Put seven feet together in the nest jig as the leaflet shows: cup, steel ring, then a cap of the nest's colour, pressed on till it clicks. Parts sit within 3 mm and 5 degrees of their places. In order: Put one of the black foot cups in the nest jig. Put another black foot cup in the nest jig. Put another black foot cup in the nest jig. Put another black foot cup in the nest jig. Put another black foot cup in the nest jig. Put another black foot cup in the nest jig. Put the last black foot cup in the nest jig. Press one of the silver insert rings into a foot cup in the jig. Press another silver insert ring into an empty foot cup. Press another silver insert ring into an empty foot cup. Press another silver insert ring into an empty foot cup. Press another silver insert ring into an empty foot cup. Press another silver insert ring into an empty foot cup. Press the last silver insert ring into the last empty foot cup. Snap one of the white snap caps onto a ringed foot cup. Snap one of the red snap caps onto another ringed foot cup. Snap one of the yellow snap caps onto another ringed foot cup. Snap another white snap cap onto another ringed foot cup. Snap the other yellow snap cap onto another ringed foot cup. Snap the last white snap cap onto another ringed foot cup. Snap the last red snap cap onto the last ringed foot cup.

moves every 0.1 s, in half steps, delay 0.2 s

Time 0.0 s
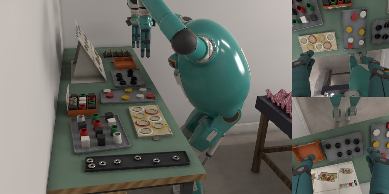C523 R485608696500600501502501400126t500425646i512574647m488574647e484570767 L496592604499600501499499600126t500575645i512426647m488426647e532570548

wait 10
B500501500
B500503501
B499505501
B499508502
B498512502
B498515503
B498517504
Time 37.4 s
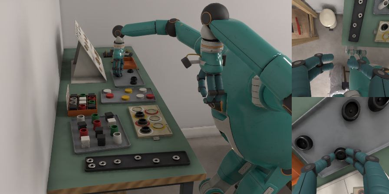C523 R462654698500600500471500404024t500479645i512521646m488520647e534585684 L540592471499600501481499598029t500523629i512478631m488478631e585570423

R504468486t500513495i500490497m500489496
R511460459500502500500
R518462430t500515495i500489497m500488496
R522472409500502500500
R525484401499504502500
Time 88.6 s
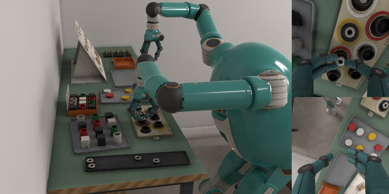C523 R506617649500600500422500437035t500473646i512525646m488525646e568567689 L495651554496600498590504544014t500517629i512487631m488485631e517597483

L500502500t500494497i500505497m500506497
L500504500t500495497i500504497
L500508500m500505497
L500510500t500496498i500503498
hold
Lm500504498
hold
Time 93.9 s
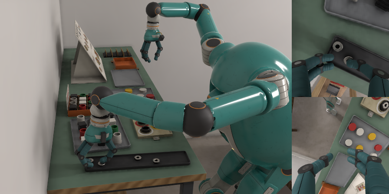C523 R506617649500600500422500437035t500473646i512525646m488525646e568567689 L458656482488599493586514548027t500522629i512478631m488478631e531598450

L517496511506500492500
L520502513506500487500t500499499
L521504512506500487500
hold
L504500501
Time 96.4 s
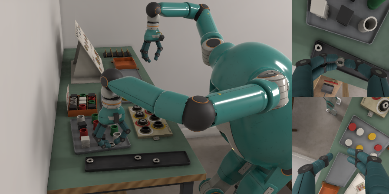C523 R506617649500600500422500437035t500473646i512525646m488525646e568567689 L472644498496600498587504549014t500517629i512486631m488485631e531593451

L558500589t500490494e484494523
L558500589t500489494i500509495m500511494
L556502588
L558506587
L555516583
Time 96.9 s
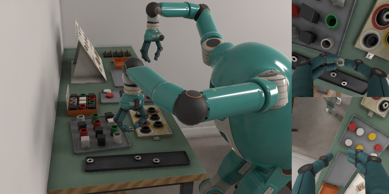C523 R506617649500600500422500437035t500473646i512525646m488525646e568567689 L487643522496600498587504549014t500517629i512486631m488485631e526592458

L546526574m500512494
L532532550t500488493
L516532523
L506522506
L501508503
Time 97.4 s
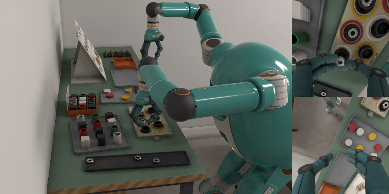C523 R506617649500600500422500437035t500473646i512525646m488525646e568567689 L498650538497600498587504549014t500517629i512486631m488485631e522596467

hold
L500500500
Lt500489494
L499502497t500491495i500508496m500510494
L498504499t500492496i500507497m500509495
L500508500t500493496i500506497
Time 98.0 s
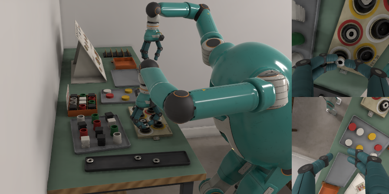C523 R506617649500600500422500437035t500473646i512525646m488525646e568567689 L498651538497600498587504549014t500517629i512486631m488485631e522597467

L500508500t500493497m500508495
L500506500i500505497
Lt500494497
hold
Lt500495498i500504498m500507496
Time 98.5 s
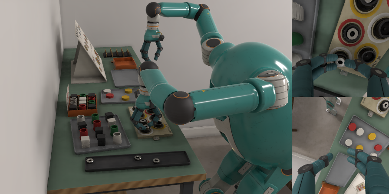C523 R506617649500600500422500437035t500473646i512525646m488525646e568567689 L498653538497600499587504549014t500517629i512486631m488485631e522598467

Lt500496498i500503498m500505497
Lt500499499i500501499m500502499
L500502500t500501500i500499500m500499500
Lt500502500i500498500m500498500
L500500500t500504500i500496500m500496500
L500496500t500505500i500495500m500495500
L500492500t500507501i500492500m500494500
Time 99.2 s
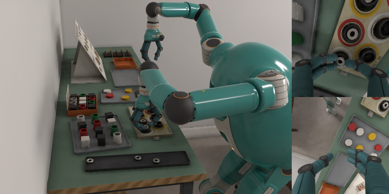C523 R506617649500600500422500437035t500473646i512525646m488525646e568567689 L498653538497600499587504549017t500518629i512485631m488484631e522598467

L496482495t500503501i500495500
L489470488
L469464467t500499500
L449464444
L434474427t500499500
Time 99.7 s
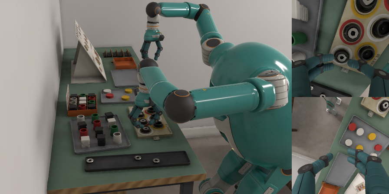C523 R506617649500600500422500437035t500473646i512525646m488525646e568567689 L496648536497600499587504549029t500524630i512478631m488478631e523595465

L425486421
L425496418
L425500418
L425500418
L425502418
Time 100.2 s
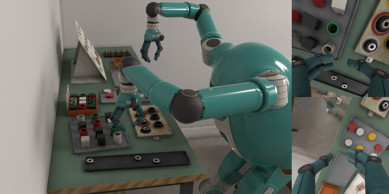C523 R506617649500600500422500437035t500473646i512525646m488525646e568567689 L478643516497600499587503549028t500523630i512478631m488478631e526593458

L426506419
L427512422
L432528428
L444546441
L465552462
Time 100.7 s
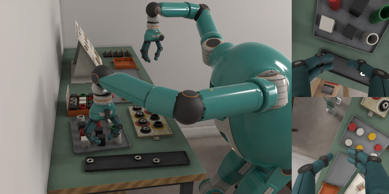C523 R506617649500600500422500437035t500473646i512525646m488525646e568567689 L458645494497600499587503549028t500523630i512478631m488478631e525594461

L486544486
L497526498
L499510502499500502500
hold
hold
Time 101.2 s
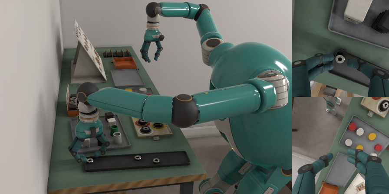C523 R506617649500600500422500437035t500473646i512525646m488525646e568567689 L451655487497600498587504549028t500523630i512478631m488478631e524598463

L490496493497500505500
L480494487493500510500
L477494484494500513500
L479500488495500511500
L486508493496500507500
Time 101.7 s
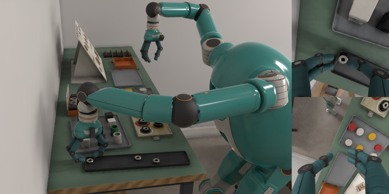C523 R506617649500600500422500437035t500473646i512525646m488525646e568567689 L448654486492600495587510549028t500523630i512478631m488478631e524598463

L495512497
L506510499
L511504498
L519504496
L525504495
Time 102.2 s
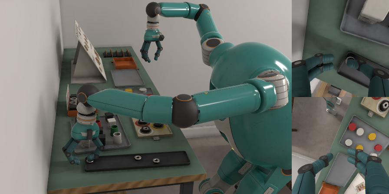C523 R506617649500600500422500437035t500473646i512525646m488525646e568567689 L446656484487599493586515548027t500522629i512478631m488478631e524598462

L527504496t500502501
L524502497
L516496498t500503502
L507490500501500498500
L510492507503500495500
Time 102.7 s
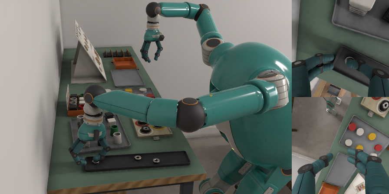C523 R506617649500600500422500437035t500473646i512525646m488525646e568567689 L452656483487599493586515548027t500522629i512478631m488478631e528598456

L518498509506500492500t500499500
L523502513506500487500
L521502512506500487500t500499499
L512502511
L505502503
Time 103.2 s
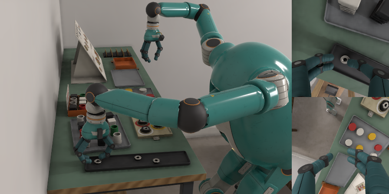C523 R506617649500600500422500437035t500473646i512525646m488525646e568567689 L456655486494600496587507549028t500523630i512478631m488478631e527598456

hold
hold
L501512498t500495500i500505500m500505500
L501524498
Li500505500m500505500
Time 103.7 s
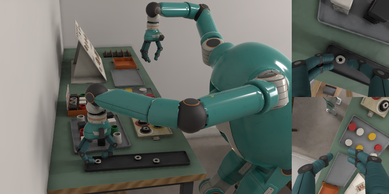C523 R506617649500600500422500437035t500473646i512525646m488525646e568567689 L458656486496600498587505549026t500522629i512479631m488479631e528598456

L500502500t500497500i500505500m500505500
L500498500i500505500m500505500
Lt500502500i500505500m500501500
Lt500499499i500501499m500502499
Lt500494496i500504497m500505497
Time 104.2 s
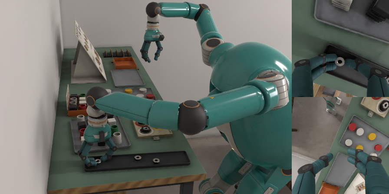C523 R506617649500600500422500437035t500473646i512525646m488525646e568567689 L458658486496600498587505549016t500519630i512486631m488485631e528599455

Lt500490495i500505497m500507496
L500494500t500492496i500505497
L502478501t500491496i500507497m500508496
L504460508
L513446531
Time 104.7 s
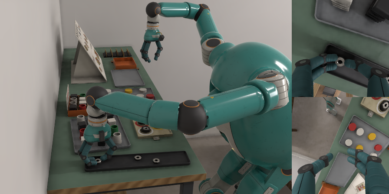C523 R506617649500600500422500437035t500473646i512525646m488525646e568567689 L458656486496600498587505549015t500517629i512486630m488485631e528599455

L525440556
L539452579
L547472592
L549490600
L549498600
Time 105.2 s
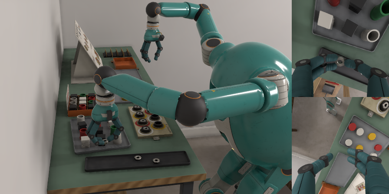C523 R506617649500600500422500437035t500473646i512525646m488525646e568567689 L466644502496600497587505549014t500517629i512486631m488485631e527593457

L550500601e481496535
L549498603e481492543
L547500602
L549500600
L549502600
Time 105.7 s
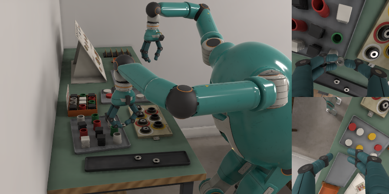C523 R506616649500600500422500437035t500473646i512525646m488525646e569566689 L479643529496600498587505549014t500517629i512486631m488485631e522592468

L549498600
L550500601
L549500603
L547502602
L549506600
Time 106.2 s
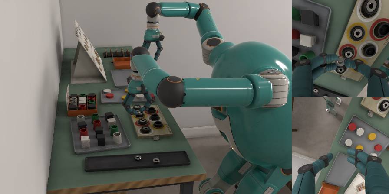C523 R506617649500600500422500437035t500473646i512525646m488525646e568566689 L493643557496600498587504549014t500517629i512486631m488485631e516592486

L546514596
L541524586
L529532558
L514534529
L505522511
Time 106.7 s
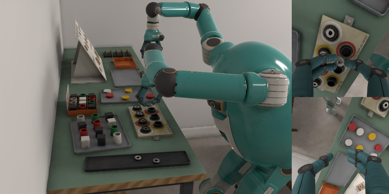C523 R506617649500600500422500437035t500473646i512525646m488525646e568566689 L504648579497600497587504549014t500517629i512486631m488485631e516594506

hold
L500502500
hold
hold
hold
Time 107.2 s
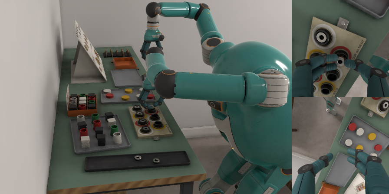C523 R506617649500600500422500437035t500473646i512525646m488525646e568566689 L505651581497600498587504549014t500517629i512486631m488485631e516595508

Lt500493497i500506497m500507497
L502502501t500494497
L502506501499500502500t500495498i500505497m500506497
L500510500
L500506500t500496498
Li500504498
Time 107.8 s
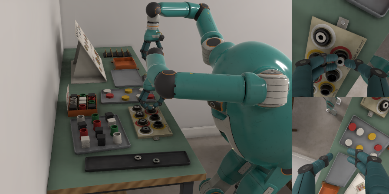C523 R506617649500600500422500437035t500473646i512525646m488525646e568566689 L505652581496600497587505549015t500517629i512486631m488485631e516596508

Lm500505498
hold
Lt500497499i500503499m500504499
Lt500499499i500501499m500501499
L500502500t500501500i500499500m500499500
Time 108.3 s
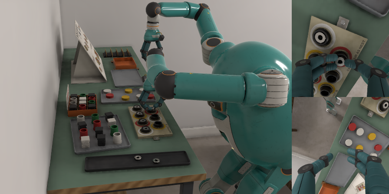C523 R506617649500600500422500437035t500473646i512525646m488525646e568566689 L505653581496600498587505549015t500517629i512486631m488485631e516596508

L500500500t500502500i500498500m500498500
Lt500504500i500496500m500496500
L500496500t500505500i500494500m500495500
L498492499i500494500m500495499
L499482494
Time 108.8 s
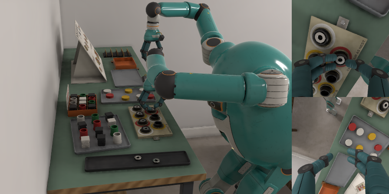C523 R506617649500600500422500437035t500473646i512525646m488525646e568566689 L505652581496600498587505549022t500521629i512482631m488481631e516596508

L497472486
L495464458500504500500m500499500
L489464427501506498500
L485474403501508498500
L485488396500508500500
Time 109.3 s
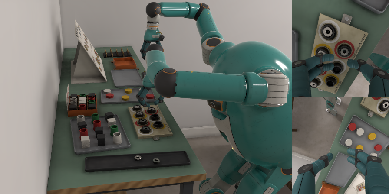C523 R506617649500600500422500437035t500473646i512525646m488525646e568566689 L503645572496600498588505547028t500523629i512478631m488478630e515592499

L485496393498508499500
L485500393499508497500
L485500393499508497500
L485500393500508500500
L483500392500510500500
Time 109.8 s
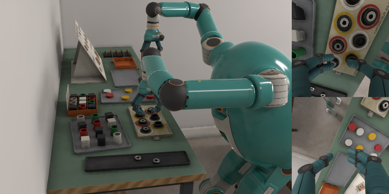C523 R506617649500600500422500437035t500473646i512525646m488525646e569566689 L499643544496600499592504540028t500523629i512478631m488478630e520592472

L483500392498510499500
L485500393498508499500
L485502393500508500500
L484506395500508500500
L485514396498508499500
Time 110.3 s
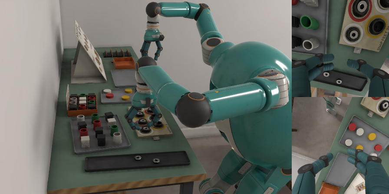C523 R506617649500600500422500437035t500473646i512525646m488525646e569566689 L494643515496600499595504532028t500523629i512478631m488478630e532593450

L486530406498508499500
L487546422500508500500
L493550452
L498542482
L499524497
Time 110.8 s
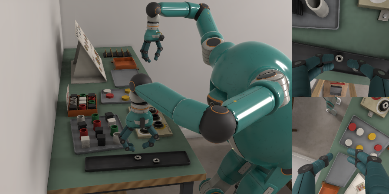C523 R506617649500600500422500437035t500473646i512525646m488525646e569566689 L491652493496600500597504526028t500523629i512478631m488478630e543596437

hold
hold
L500500500
L500502500t500495501i500504500m500504500
L500512500i500505500m500505500
L501522498t500495500i500505500m500505500
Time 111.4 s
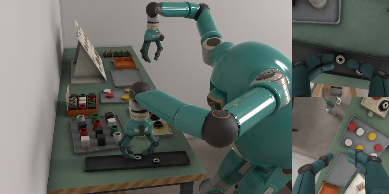C523 R506617649500600500422500437035t500473646i512525646m488525646e568566689 L491655492496600499597504526026t500522629i512479631m488479630e544598437

Lt500497500i500505500m500505500
L500502500t500497500i500505500m500505500
Lt500502500i500502500m500502500
Lt500498497i500503498m500502498
Lt500492494i500506496m500506496
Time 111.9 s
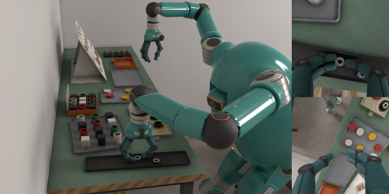C523 R506617649500600500422500437035t500473646i512525646m488525646e568566689 L491658492496600499597504526016t500518630i512485631m488485631e544599437

Lt500488493i500509495m500508496
Lm500508496
L500496500t500488494i500511495m500510496
L500482500
L501464506m500510495e496476502
